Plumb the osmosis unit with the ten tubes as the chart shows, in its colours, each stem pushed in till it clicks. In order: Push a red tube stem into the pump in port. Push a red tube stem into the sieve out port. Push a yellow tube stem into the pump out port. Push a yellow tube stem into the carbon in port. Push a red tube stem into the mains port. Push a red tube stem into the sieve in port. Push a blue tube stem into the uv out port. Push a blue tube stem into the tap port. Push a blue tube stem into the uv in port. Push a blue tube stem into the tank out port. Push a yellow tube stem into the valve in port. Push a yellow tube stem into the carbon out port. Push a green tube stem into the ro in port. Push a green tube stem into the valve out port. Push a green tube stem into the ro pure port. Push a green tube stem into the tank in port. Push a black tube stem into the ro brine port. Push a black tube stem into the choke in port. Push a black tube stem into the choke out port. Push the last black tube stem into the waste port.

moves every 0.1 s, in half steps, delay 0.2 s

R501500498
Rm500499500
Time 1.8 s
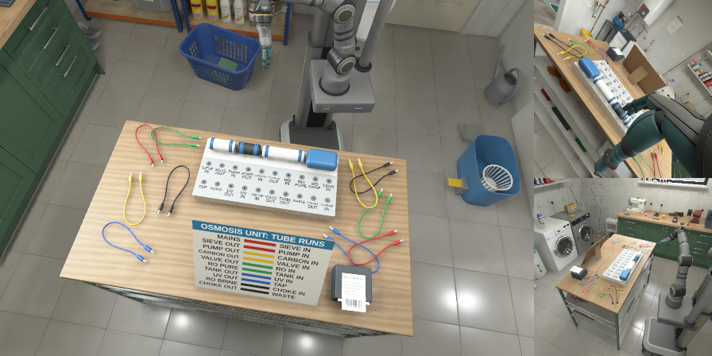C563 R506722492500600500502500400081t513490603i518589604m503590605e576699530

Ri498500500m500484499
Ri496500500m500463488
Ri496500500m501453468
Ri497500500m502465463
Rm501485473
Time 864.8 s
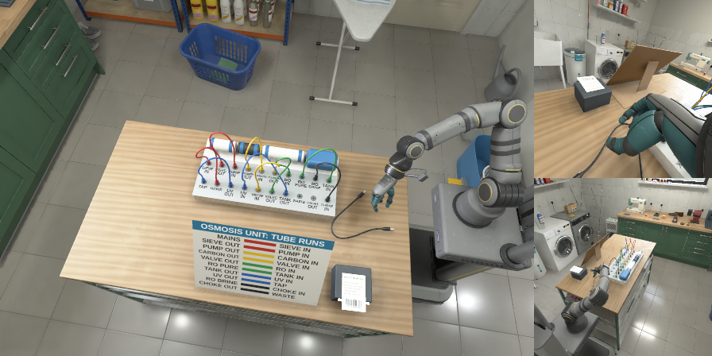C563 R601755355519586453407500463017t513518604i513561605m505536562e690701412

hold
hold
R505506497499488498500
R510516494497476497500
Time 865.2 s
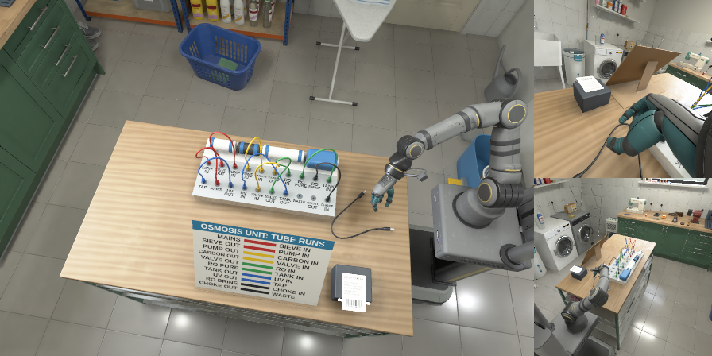C563 R602755355519586453407500463017t513518604i513561605m505536562e690701412

R517526492495460495500
R520534489496448493500
R525538486496440493500
R527542485496436493500
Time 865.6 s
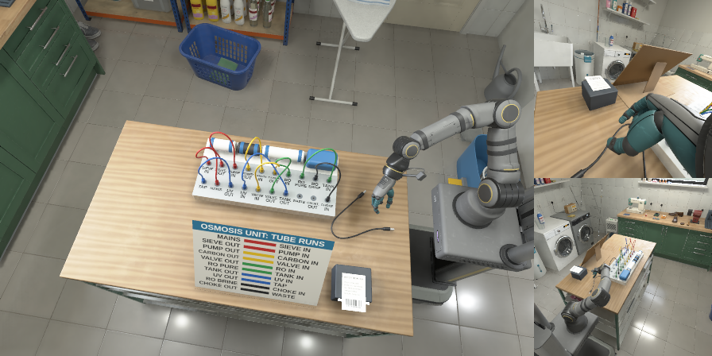C563 R604758354528585455414501449017t513518604i513561605m505536562e684707415

R527542485494436492500
R525542484494434490500
R523544484494434490500
R521548485494436490500
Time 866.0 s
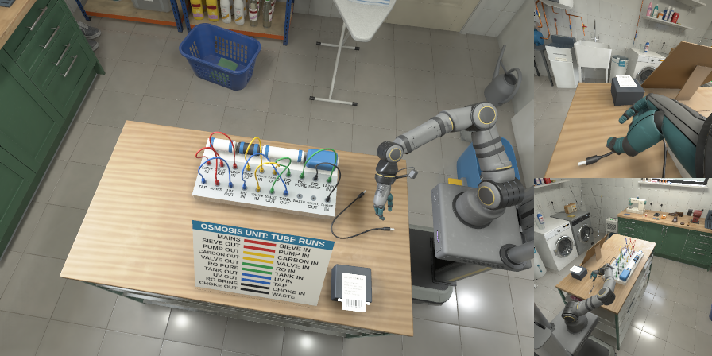C563 R610765352547582467440502420017t513518604i513561605m505536562e672717417

R518562487496440493500
R516574488496446493500e433560473
R511572491497458495500e446556476
R505558495497468495500
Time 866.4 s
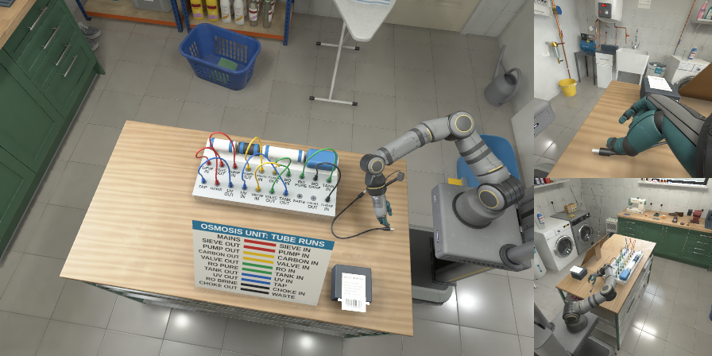C563 R614775350560578485475501403017t513518604i513561605m505536562e659726413

R502534499499482498500
hold
hold
hold
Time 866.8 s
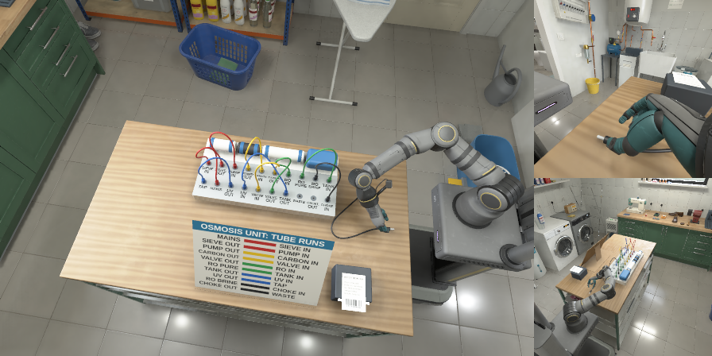C563 R615784349564576496493500400017t513518604i513561605m505536562e653733410

hold
hold
R499498502
hold
R498498501
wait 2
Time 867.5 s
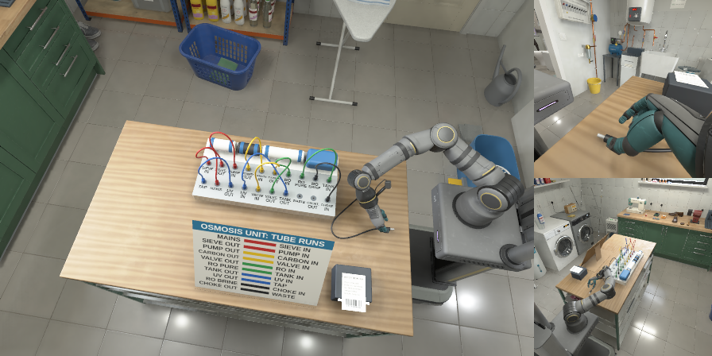C563 R615784349564577496493500400017t513518604i513561605m505536562e653732410

hold
R504514499499500489500
R506528500498502479500
R506540500498502470500
R506540500498502470500
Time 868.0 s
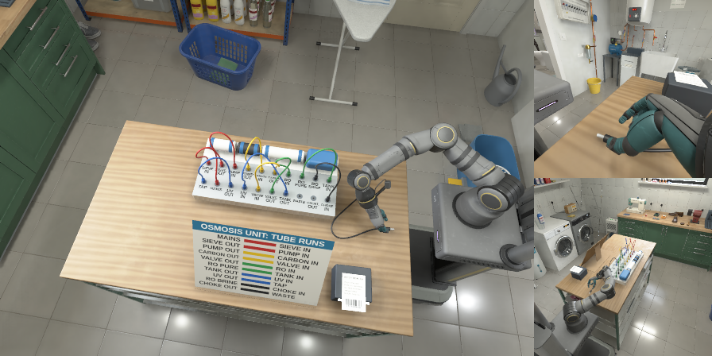C563 R615785349566575495493500400017t513518604i513561605m505536562e652734409

R506538500497502474500
R506532500497502480500
R502524501499502487500
R502518501
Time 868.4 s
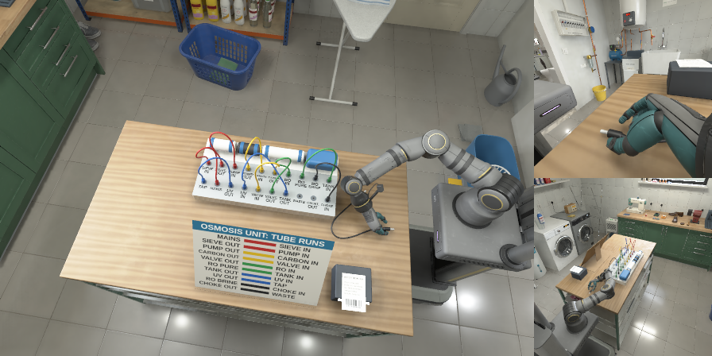C563 R617792349578562493492500400017t513518604i513561605m505536562e649741406

R500510500
hold
hold
hold
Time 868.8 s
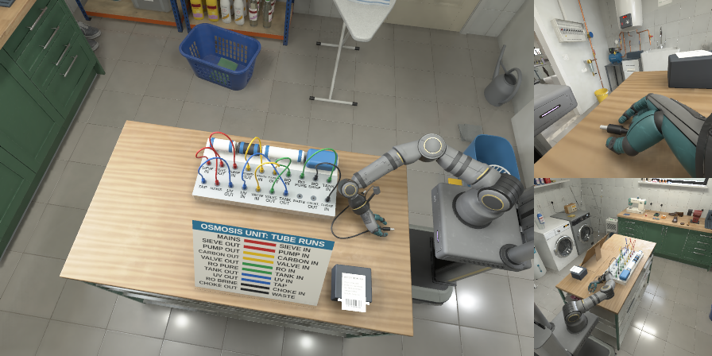C563 R617794349581559493491500400018t514518604i513560605m505536562e648743405

Rt498501500
hold
Ri498500500
Rt497501500
hold
hold
Rt497501500
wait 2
R501506502499500502500
hold
Rt496501500
hold
R500506500
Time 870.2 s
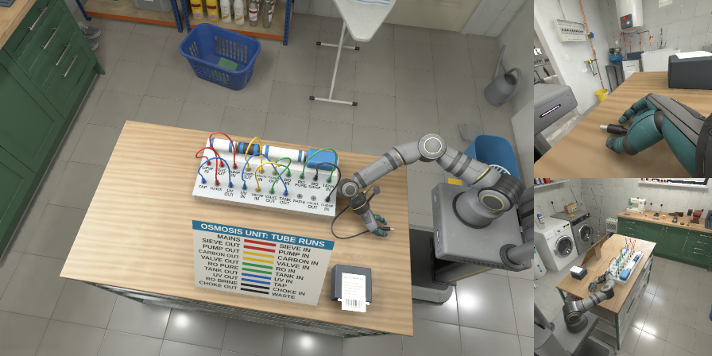C563 R617794349581559493491500400017t514518605i513560605m505536562e648743405

hold
Rt495500499
hold
Ri498499501
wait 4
Ri499501499
hold
hold
hold
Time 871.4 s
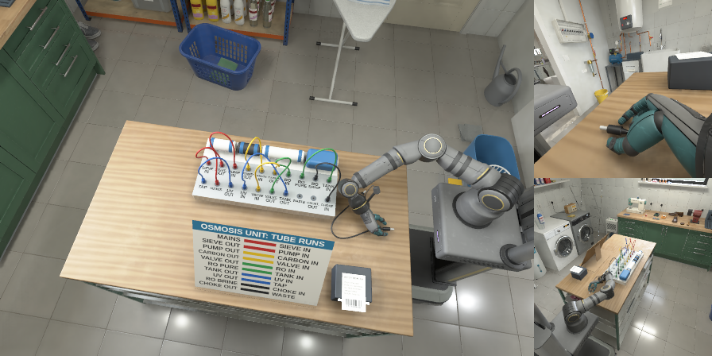C563 R617794349581559492491499400017t513518604i513560606m505536562e648743405

hold
hold
hold
hold
Rt495500500
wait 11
Rt495500501
hold
hold
R502506501t494499500
hold
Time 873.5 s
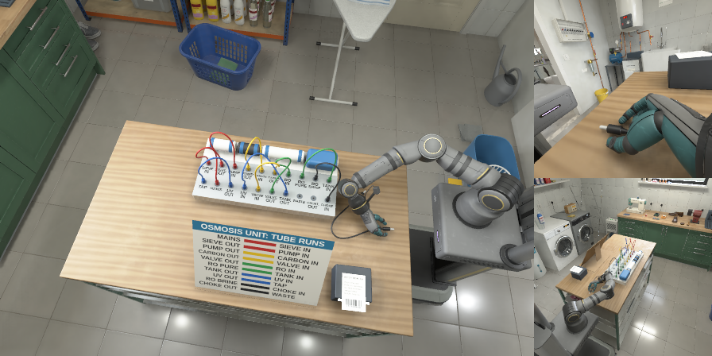C563 R617794349581559493492500400016t513519605i512560605m505536562e648743405

hold
Rt494498499
hold
hold
Rt494498499
hold
hold
hold
Ri500501500
R501504502
Ri500502500
Rt493499500
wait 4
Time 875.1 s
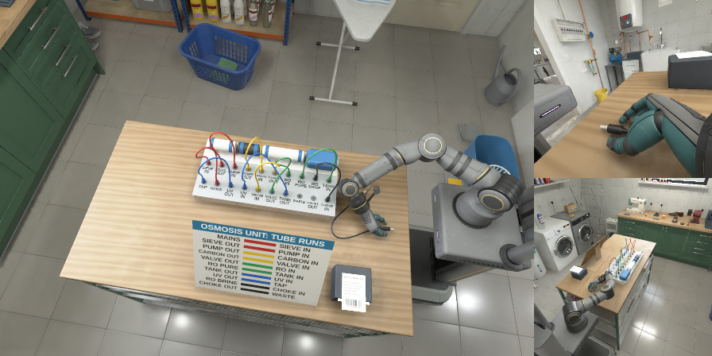C563 R617794349581559493491500400017t512519604i512561605m505536562e648742405

Ri499500500
hold
Rt493497499
hold
Rt494497500i500499501
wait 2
R502502501t494495500i500502500
hold
Rt494494500i500503499
R499502502i500501499
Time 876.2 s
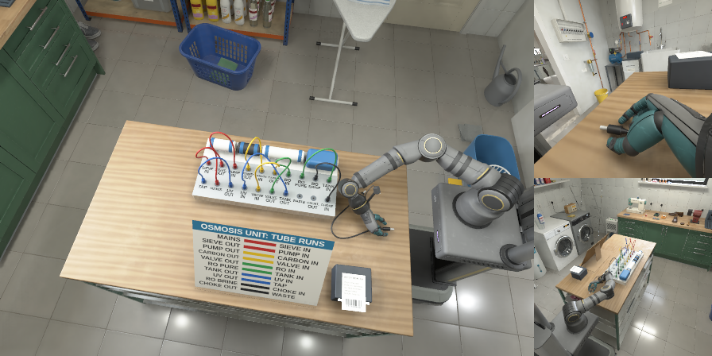C563 R617794349581559493491500400018t512518604i513561606m505536562e648742406

hold
Rt495494500
hold
R501502502t498500500i500498500
Rt500504500i500496500
hold
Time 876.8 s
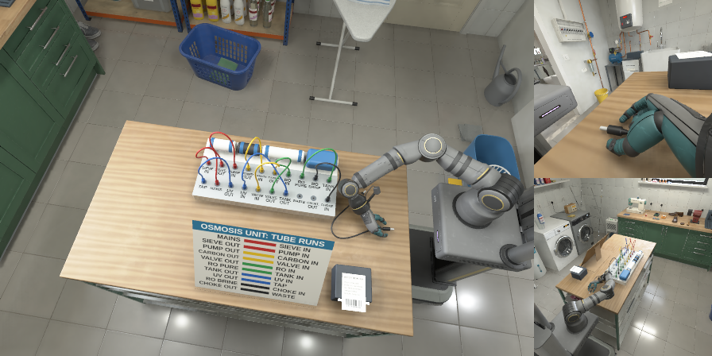C563 R617794349581559493491500400020t512517604i513562605m505536562e648742405

Rt500504500i500496500
Rt500504500i500497500
R500500500t500504500i500496500
Rt499504500
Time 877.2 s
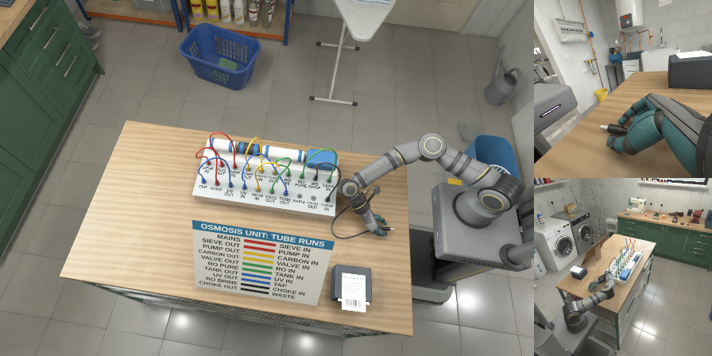C563 R617794349580559493491500400014t513521604i513558605m505536562e648742406

Rt499504500i500496500
Rt499504500i500496500
Rt499505500i500496500
Rt499505500i500496500
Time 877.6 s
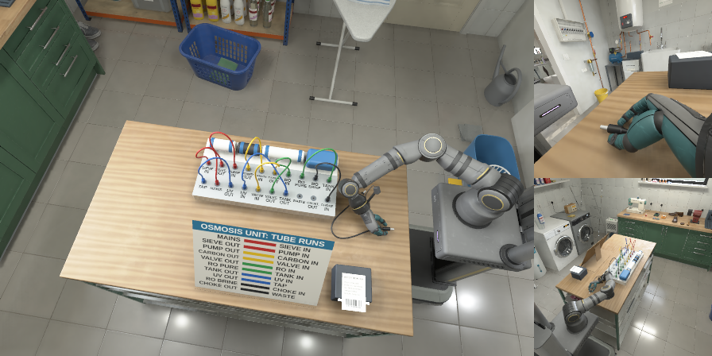C563 R617794349580559493491500400008t514525605i513554605m505536562e648742406

Rt499505500i500496500
Rt499501500i500499500
Rt500509497i501492497m500500499
Rt501518493i503484493m500500498
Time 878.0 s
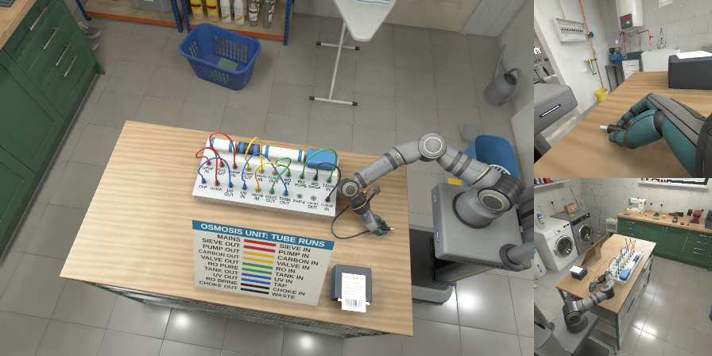C563 R617794349580559493491500400004t514528605i513551606m505536562e648742406

Rt501517493i503485494m500500497
Rt500510496i502492497
Rt500509497i501492497m500500497
hold
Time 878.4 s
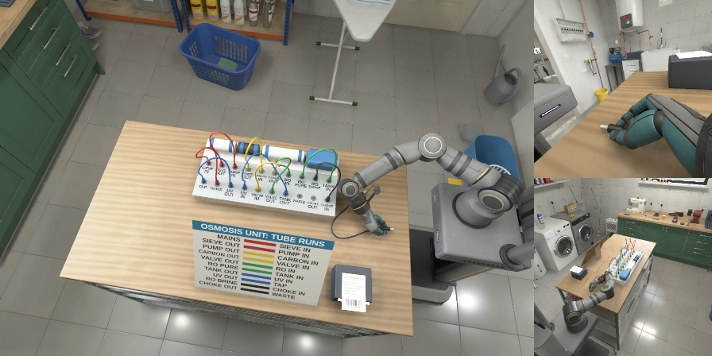C563 R617794349580559493491500400002t514529604i514550605m505536559e648742406

Rm500500497
hold
hold
R502486499500506494500m500500498
R505472497498512485500
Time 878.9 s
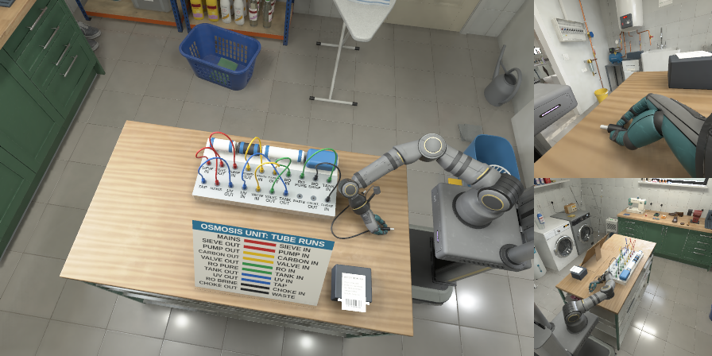C563 R617794349580559493491500400002t514529604i513551605m505536556e648742406

R506452493496522476500
R506438493494530469500m500501498
R505422491491540466500e539486538
R503410490487548465500t501510497i502490497e555482549
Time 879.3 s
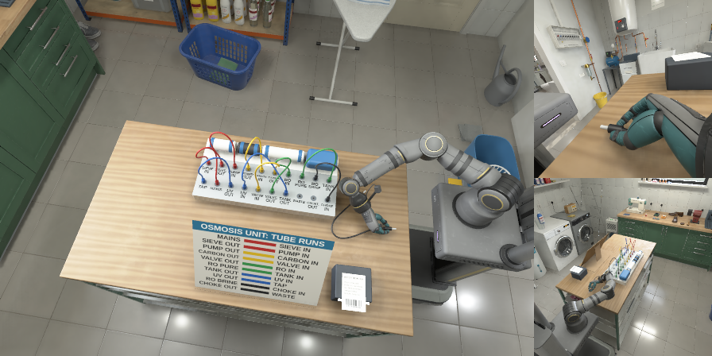C563 R618788348585551485483500401002t513529604i513551605m505537554e650741408

R498404491486552467500t501513496i502488496e562478551
R493400494485552471500t501515495i502486495
R487398494486548477500t502517493i503483493
R485394494484544483500t502519492i503481492
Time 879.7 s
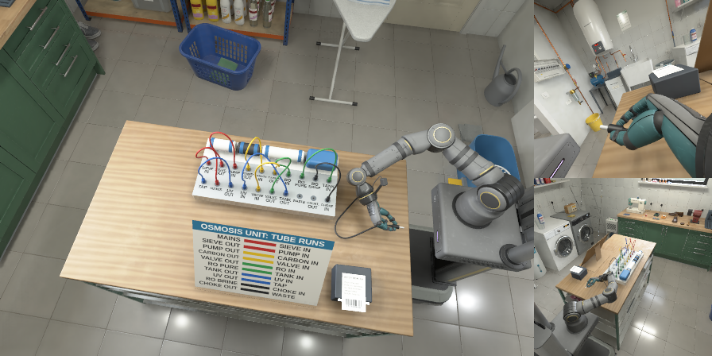C563 R618772345585532458456500410002t513529604i514551605m505537553e660737416

R483392493485542485500t503521491i503479491
R481392495487542488500i500479490
R478390496487542488500
R478390496487540488500
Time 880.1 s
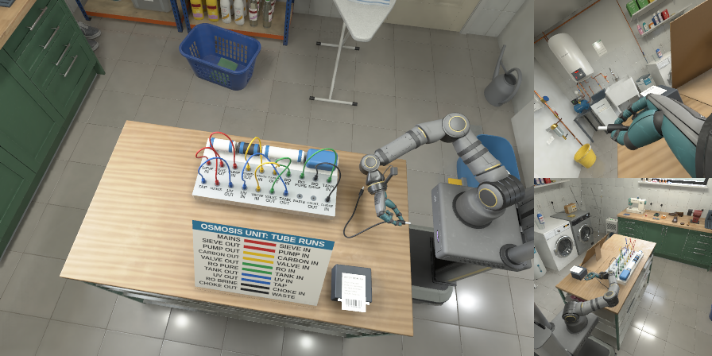C563 R615753343573519434433499426001t512530604i514551605m505537553e671730421

R478392496487540488500
R476394497486540490500e550470506
R471394498490540493500e548466501
R470392498495538496500e541460493
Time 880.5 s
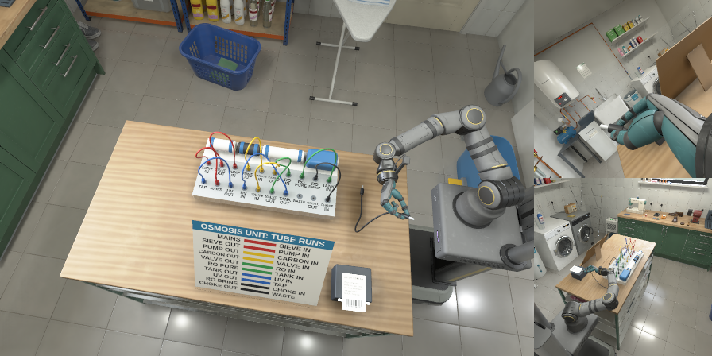C563 R610734342555509417417500444001t513530604i513550605m505537553e680722423

R465392498501538498500
R463392498502538501500
R461394499502536501500
R461394499502536501500
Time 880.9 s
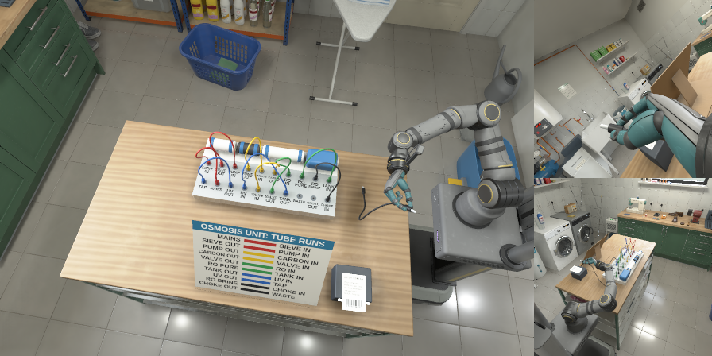C563 R604715341535506406406501465001t513530604i513550605m505537553e687714420

R458396501504536501500
R459398499504536501500
R463408500504532501500
R467420499502528501500
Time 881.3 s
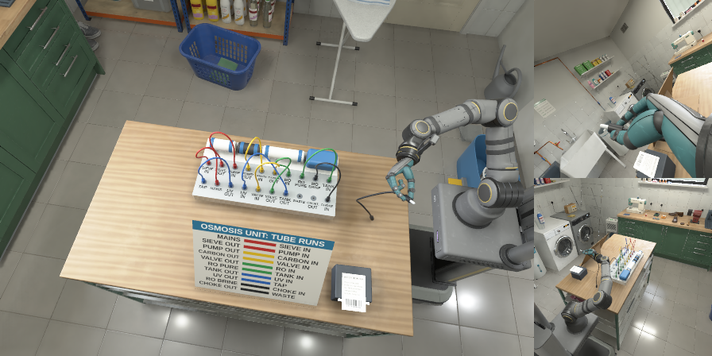C563 R596696341514509401401501487001t513530604i513550605m505537553e690702413

R475438501502522501500
R482454499501516502500t503517493i503483493
R489474501t503511496i502489496
R494488500t502508497i501491497
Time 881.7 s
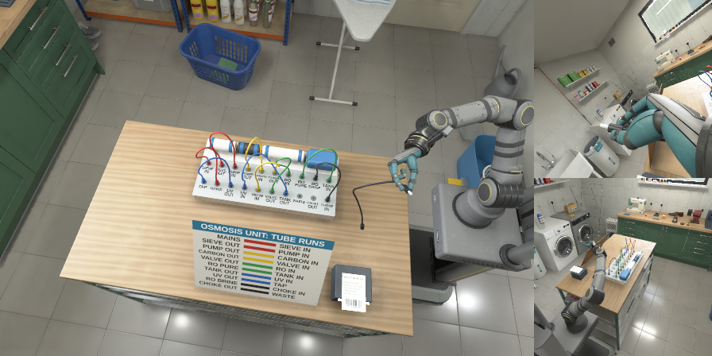C563 R590683341498511401400501503001t514530604i513550605m505537553e692695406

R498496501500502500500
hold
hold
hold
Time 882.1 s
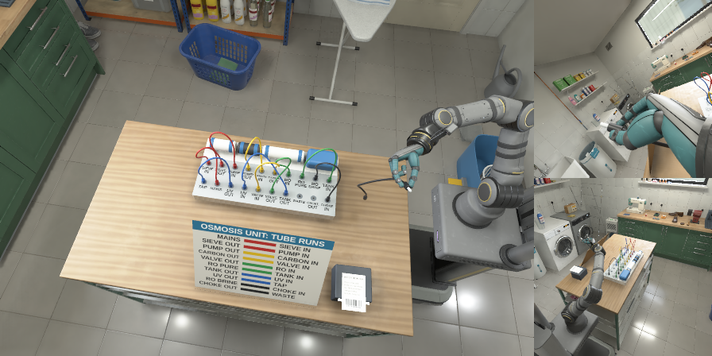C563 R589680340495511401400500505002t515529604i513550605m505537553e692694405

hold
hold
hold
hold
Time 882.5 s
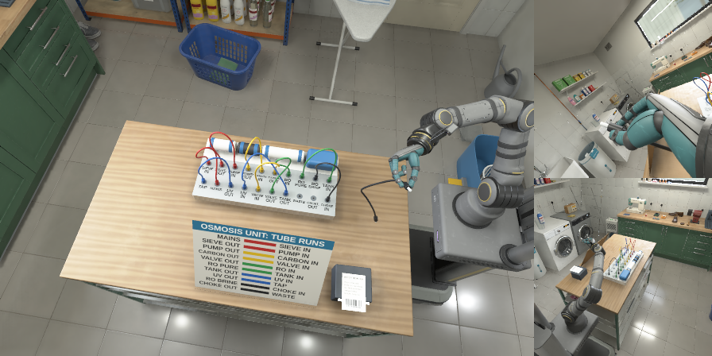C563 R589680340494511401400500506002t515529604i513550605m505537553e692694405

hold
hold
hold
hold
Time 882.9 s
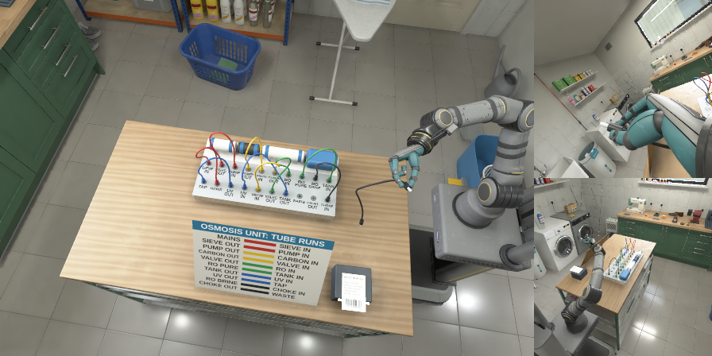C563 R589680340494511401400500506002t515529604i513550605m505537553e692694405

hold
hold
hold
Rt499509497
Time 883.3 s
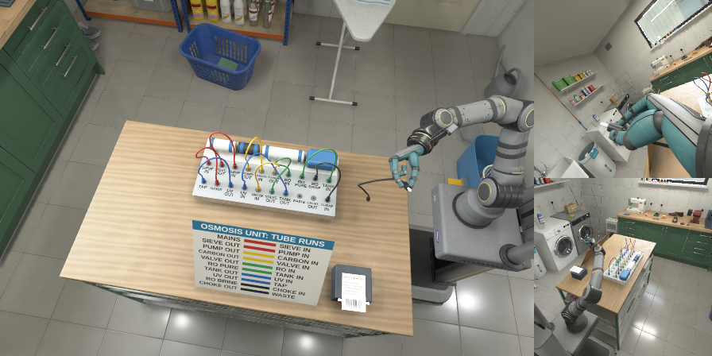C563 R589680340494511401400500506002t515529604i513550605m505537553e692694405

hold
hold
hold
hold
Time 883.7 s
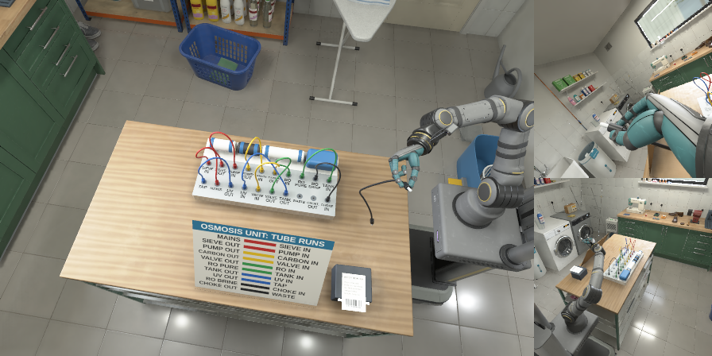C563 R589680340494511401400500506002t514529604i513550605m505537553e692694405

hold
hold
hold
hold
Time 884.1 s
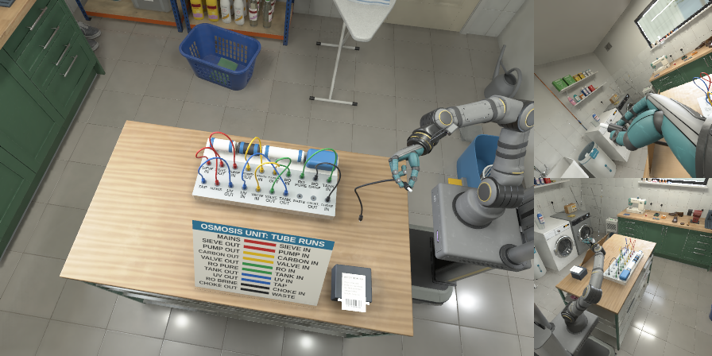C563 R589680340494511401400500506002t514529604i513550605m505537553e692694405

hold
hold
hold
hold
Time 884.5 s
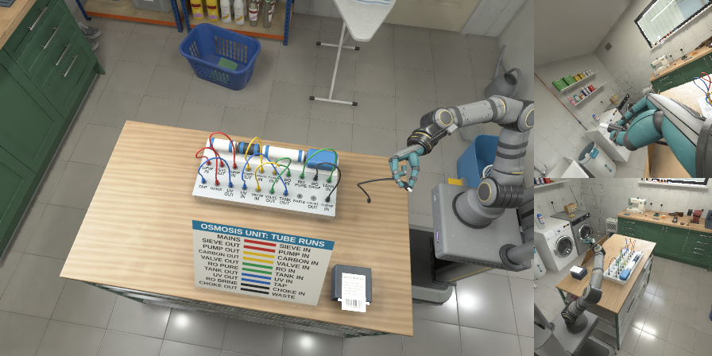C563 R589680340494511401400500506002t514529604i513550605m505537553e692694405

hold
hold
hold
hold
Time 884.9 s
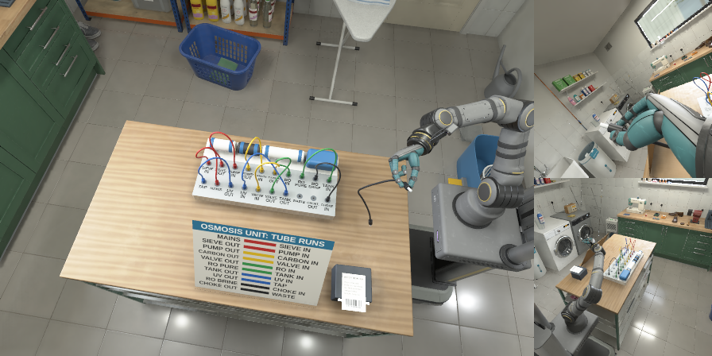C563 R589680340494511401400500506002t514529604i513550605m505537553e692694405

hold
hold
hold
hold
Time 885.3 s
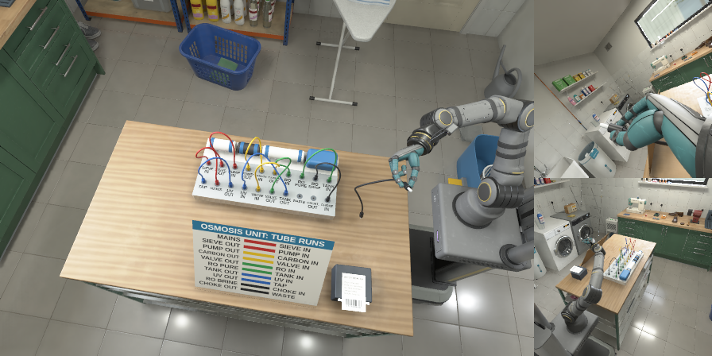C563 R589680340494511401400500506002t514529604i513550605m505537553e692694405

hold
hold
hold
hold
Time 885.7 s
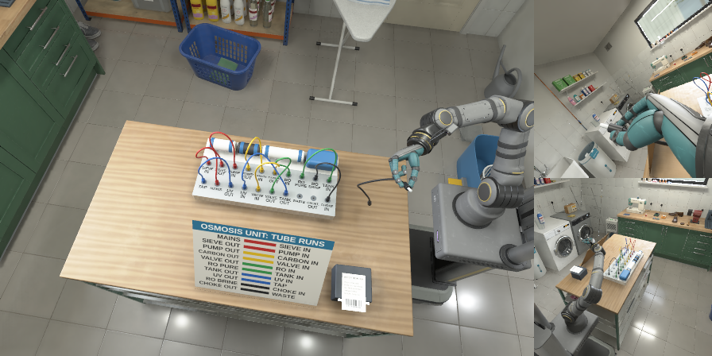C563 R589680340494511401400500506002t514529604i513550605m505537553e692694405

hold
hold
hold
hold
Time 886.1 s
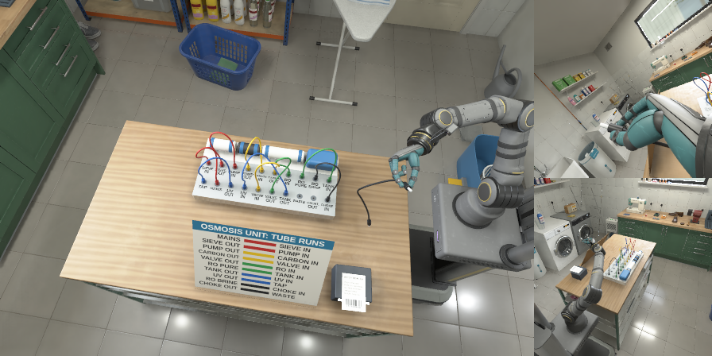C563 R589680340494511401400500506002t514529604i513550605m505537553e692694405

hold
hold
hold
hold
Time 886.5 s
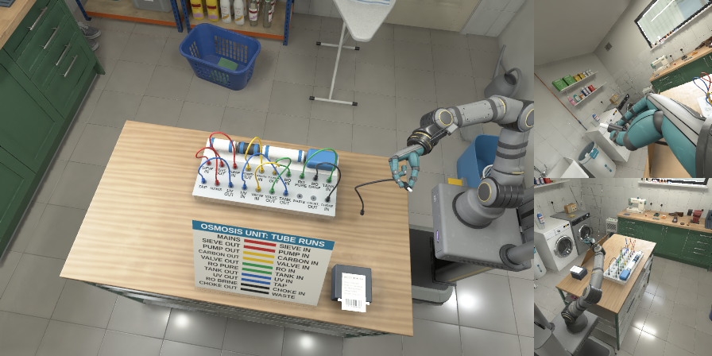C563 R589680340494511401400500506002t514529604i513550605m505537553e692694405

Rt501509498
hold
hold
hold
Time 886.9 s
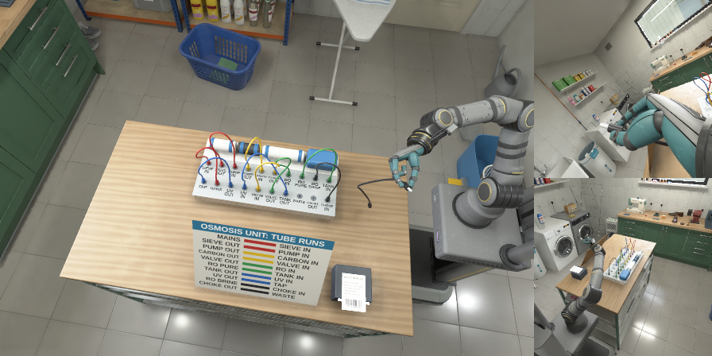C563 R589680340494511401400500506003t514529604i513550605m505537553e692694405

hold
R500522500
R500550500
R498584501
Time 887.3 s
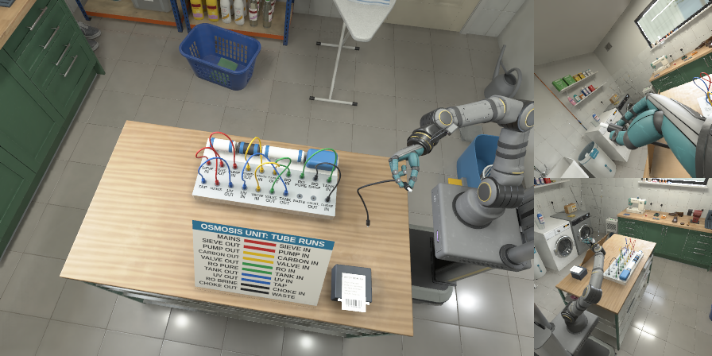C563 R589680340494511401400500506003t514529605i513550605m505537553e692694405

R495608503
R484622504502500499500t502512496i502489496
R472624504506500500500t502514495i502487495
R452618507515500498500t502516494i503485494
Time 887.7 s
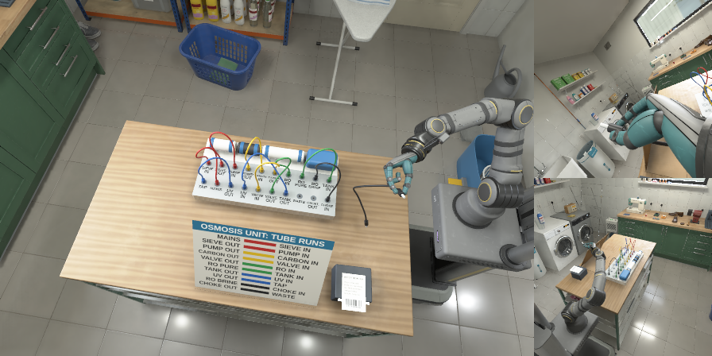C563 R589695341494511401400500506003t514529605i513550605m505537553e691702413

R437612511521500498500t502518493i503483493
R426606512528500497500t502520492i504480492
R421604515527500499500i504479491
R420602517527500499500
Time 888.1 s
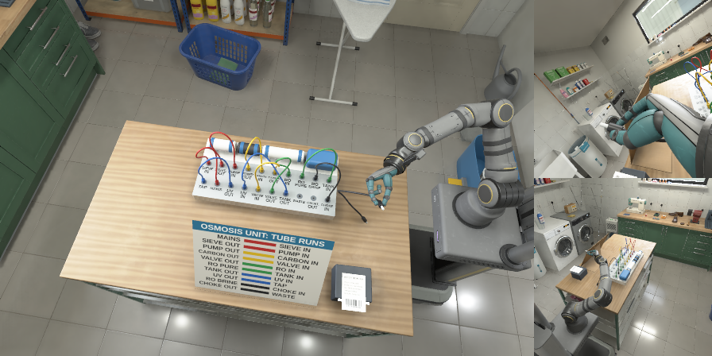C563 R580716342495519402400500505002t514529604i513550605m505537553e681708415

R422598519530502498500t502521491
R434582519540502497500
R447562518552502498500
R458544517563500497500
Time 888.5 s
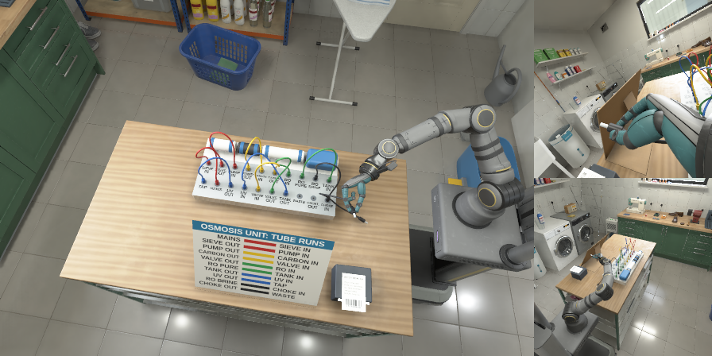C563 R567735345496536407400500505002t514529604i513550605m505537553e668710410

R463538519567500498500
R465536519569500497500
R467536520567502498500
R467536520568502496500
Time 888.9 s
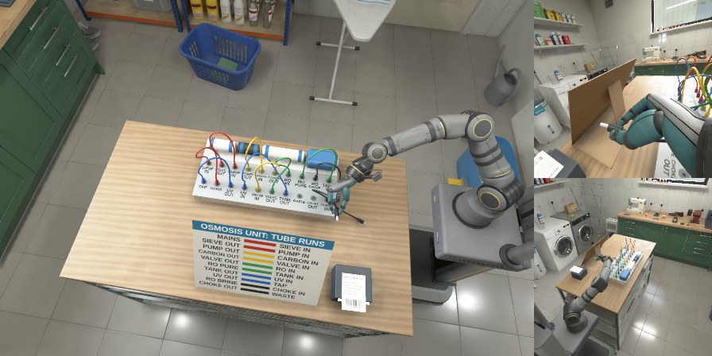C563 R559746348497567426400499504001t514530604i513550605m505537553e662702397

R469538522568502496500
R473538523569500497500
R476540524569500499500
R481536522569500499500
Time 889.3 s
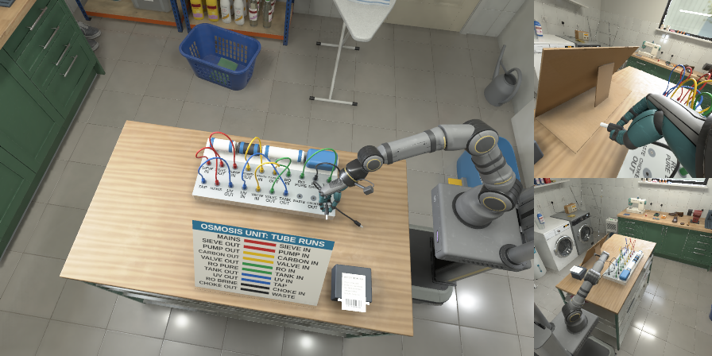C563 R553753353498591458400500504001t514530604i513550605m505537553e656699383

R486534521568500496500
R490528520568500496500
R496530522569500497500
R500530523569500497500
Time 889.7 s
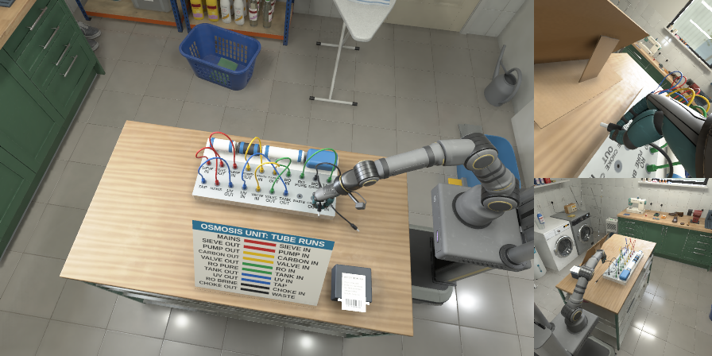C563 R550760358500600498400500503001t515530604i513550605m505537553e652699371

R502532523568500496500
R502532523568500496500
R503532526567500498500
R504540537561500499500
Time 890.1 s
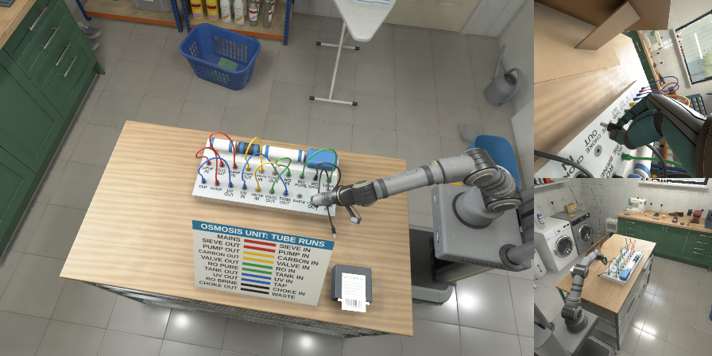C563 R549765363501592538400500503001t515530604i513550605m505537553e650701360

R508546546551500498500e483526470
R509546550538500496500t500517493i504482492
R507538541530500498500t499515494i503484493
R505524526t499508498i502491497
